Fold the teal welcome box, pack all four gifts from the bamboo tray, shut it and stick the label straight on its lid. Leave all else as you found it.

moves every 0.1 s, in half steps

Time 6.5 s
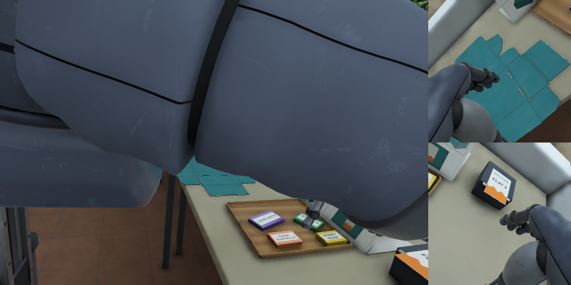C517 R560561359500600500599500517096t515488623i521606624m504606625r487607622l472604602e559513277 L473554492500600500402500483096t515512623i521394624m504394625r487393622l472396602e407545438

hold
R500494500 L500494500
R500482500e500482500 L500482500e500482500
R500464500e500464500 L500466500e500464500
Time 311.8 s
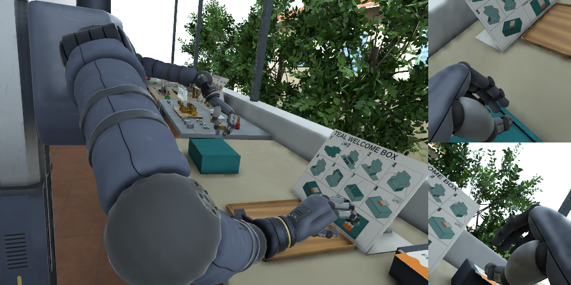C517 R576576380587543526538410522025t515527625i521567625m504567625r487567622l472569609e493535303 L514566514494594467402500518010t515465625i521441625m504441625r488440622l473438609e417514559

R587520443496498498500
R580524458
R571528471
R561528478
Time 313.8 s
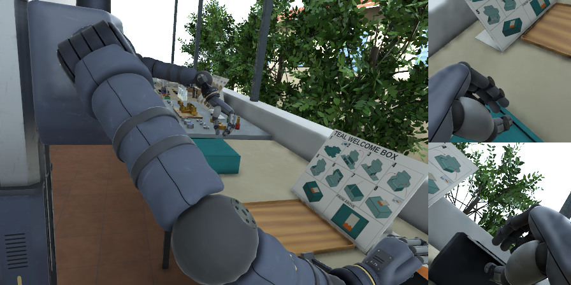C517 R610588372588539526534409523025t515527625i521567625m504567625r487567622l472569609e504547319 L514566515494594466402500518010t515465625i521441625m504441625r488440622l473438609e417514559

Rt500506500i500496500m500495500r500494500l500495500
Rt500506500i500496500m500495500r500494500l500495500
Rt500505500i500496500m500495500r500494499l500495500
Rt500505500i500496500m500495500r500494499l500495500
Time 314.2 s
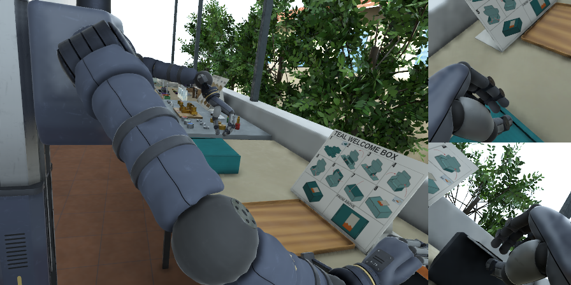C517 R610588372588539526534409523013t515534625i521562625m504561626r487559622l472563609e504547319 L514566515494594466402500518010t515465625i521441625m504441625r488440622l473438609e417514559

Rt500505500i500496500m500494500r500494500l500495500
Rt500505500i500496500m500494500r500495500l500495500
Rt500505500i500496500m500494500r500495500l500495500
Rt500505500i500495500m500495500l501495500
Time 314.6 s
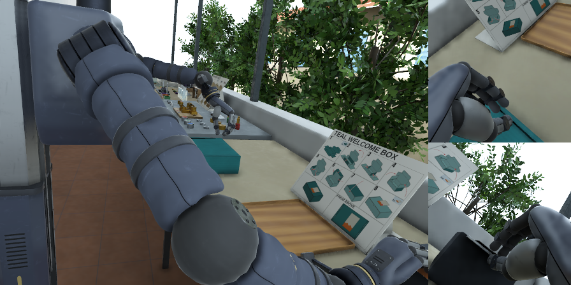C517 R610588372588539526534409523001t515539625i521557625m504554626r487552622l472556609e504547319 L514566515494594466402500518010t515465625i521441625m504441625r488440622l473438609e417514559

Rt500502499i500495500m500499499
Rt500502499i500497500m500497499l500497500
Rt501509497i500497498m500496498r500497500l500496500
Rt501516494i500495497m500495497
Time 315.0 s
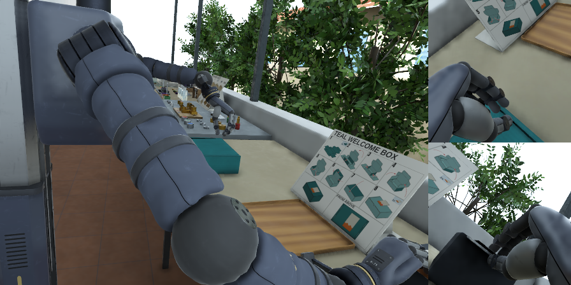C517 R610588372588539526534409523000t515540625i521554626m504553626r487550622l472551609e504547319 L514566515494594466402500518010t515465625i521441625m504441625r488440622l473438609e417514559

Rt502520492i499492496m500494497
R497500499m501493497r501497499
R492494498501500497500t502517493r501496498
R485488495502500496500t502516494
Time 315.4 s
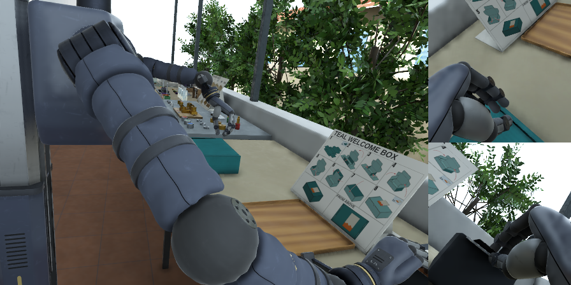C517 R610587371589539526533408523000t515542624i520554625m504553626r487549622l473549609e504546318 L514566515494594466402500518010t515465625i521441625m504441625r488440622l473438609e417514559

R477482492501500495500
R477476492502500492500
R478472494504500486500t501515494i500491497
R480468493506500483500t500509497i500494498m500495498r500501500
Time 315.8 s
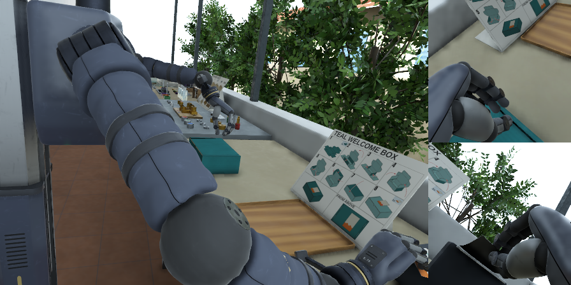C517 R605583370591532527527406521000t516543624i520555625m504552626r488546620l473549609e502545315 L514566514494594466402500518010t515465625i521441625m504441625r488440622l473438609e417514559

R480460493507500480500r500501501
R478450494507500480500
R474444494505500481500
R470444492505500485500
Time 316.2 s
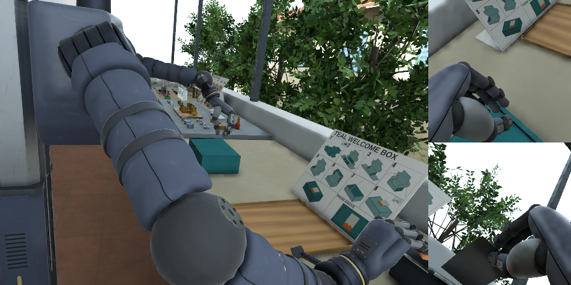C517 R600572369594518528514402517000t516543624i521555625m504552626r488547621l473549609e500543312 L514566515494594466402500518010t515465625i521441625m504441625r488440622l473438609e417514559

R461450488501498495500t500511496i500493498r500499500
R452458484499498503500t500512495i500493497
R464474491499500505500m500495497
R486492496
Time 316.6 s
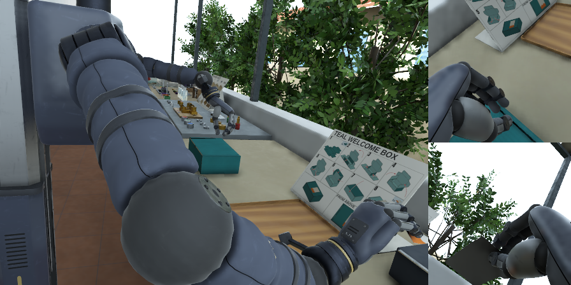C517 R592563366594518528514402517000t516543624i521554625m504552626r488546621l473549609e495534304 L514566514494594466402500518010t515465625i521441625m504441625r488440622l473438609e418514559

Rt500513495
R503502501i499492497
hold
Rt500514495
